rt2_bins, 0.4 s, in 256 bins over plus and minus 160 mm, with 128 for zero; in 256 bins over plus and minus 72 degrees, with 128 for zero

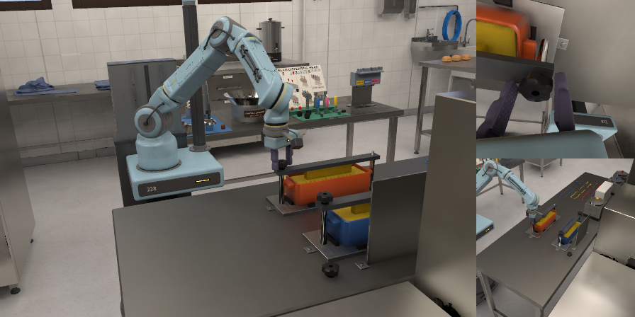R 539 265 136, 0 0 -100, 41 -91 0, 47. Base. Camera 1532 -162 533, -90 29 -33, 32 95 -4

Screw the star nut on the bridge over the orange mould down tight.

0 137 139 128 128 128 212 87 128 128 128
